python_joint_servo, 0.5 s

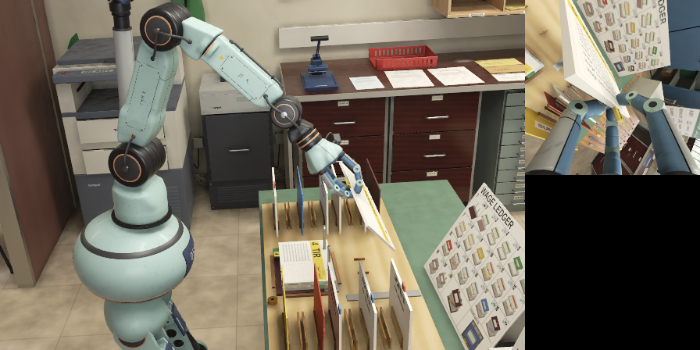R joints 19 11 117 -14 9 58, 535 -197 352, 59 -26 -77, 29 -82 50, 0, tips 0 -5 145, 11 8 145, -6 3 142. Torso joints 321. Base. Camera 309 -1528 1058, 1 90 -44, 100 -4 -5
arm.servo_j([0.331, 0.186, 2.036, -0.244, 0.166, 1.004])
arm.gripper.move(0.000)
arm.move_thumb(0.000, -0.005, 0.145)
arm.move_index(0.011, 0.008, 0.145)
arm.move_middle(-0.006, 0.003, 0.142)
torso.move(0.321)
base.move(0.000, 0.000, 0.000)

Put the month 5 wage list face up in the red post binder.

arm.servo_j([0.274, 0.273, 2.370, 0.028, -0.600, 0.915])
arm.gripper.move(0.013)
arm.move_thumb(0.000, 0.015, 0.132)
arm.move_index(-0.012, -0.009, 0.127)
arm.move_middle(0.011, -0.006, 0.129)
